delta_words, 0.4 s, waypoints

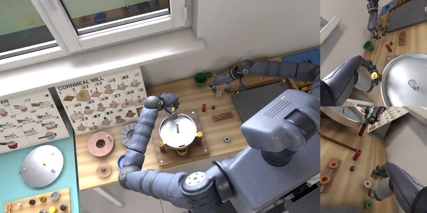R 208 1248 762, 0 100 0, -99 0 13, 35, tips 15 22 124, 24 72 125, 6 72 125, -10 40 66, -21 39 60. L -48 1184 623, -1 100 0, -61 -1 -79, 15, tips 16 -32 123, 24 -62 125, 7 -64 124, -10 -42 56, -22 -41 51. Base. Camera 1307, -8 88 48, 100 9 0

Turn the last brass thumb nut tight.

R right 0 open 1t500500500i500500500m500500500r500500500l500500500 L left 1 away 1 cw 47 close 15t503468485i497516494m499516493r499499499l501501500 B500500500
